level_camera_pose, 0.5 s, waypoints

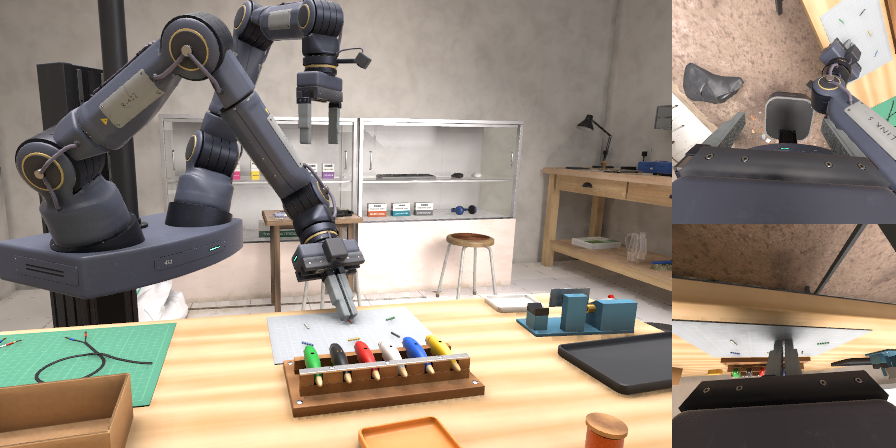R 20 267 684, 33 71 -62, 88 0 48, 3. L -31 -7 917, 0 100 0, -43 0 -90, 110. Camera 284, 0 18 98, 100 -1 0
R505567421533571438588500548003 L492498479500600500457500410110

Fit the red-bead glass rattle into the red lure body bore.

R506559418511586449598500521005
